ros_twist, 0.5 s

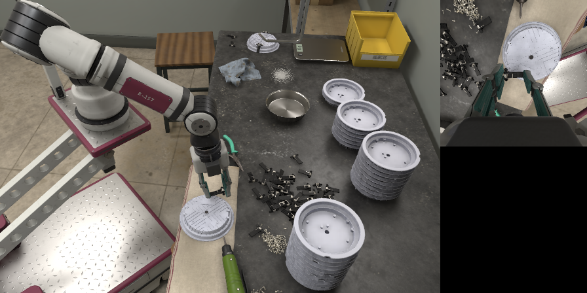R 398 -496 83, 7 -12 -99, -89 44 -11, 39. Camera 27 -955 855, 45 53 -72, 77 -64 0

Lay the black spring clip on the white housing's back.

twist: {linear: {x: -0.073, y: -0.020, z: -0.050}, angular: {x: 0.20, y: 0.12, z: 0.00}}
gripper: {position: 0.029}
